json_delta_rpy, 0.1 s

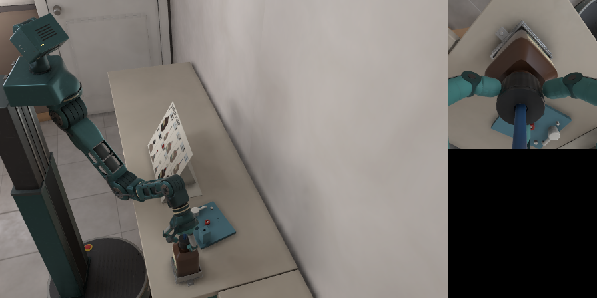R 470 -346 181, 0 0 -100, -45 89 0, 48, tips 0 -34 139, 28 16 137, -27 16 136. Base. Camera 463 -1207 1377, 12 75 -66, 99 -13 3

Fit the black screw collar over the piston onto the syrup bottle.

{"arm": {"position": {"x": 0.2, "y": -0.4, "z": 0.1}, "rotation": {"roll": -0.2, "pitch": -0.2, "yaw": -0.9}, "grip": 0.30, "thumb": {"thumb_x": 0.0, "thumb_y": 1.4, "thumb_z": -0.6}, "index": {"index_x": -1.0, "index_y": -0.5, "index_z": -0.4}, "middle": {"middle_x": 1.6, "middle_y": -1.1, "middle_z": -1.2}}}
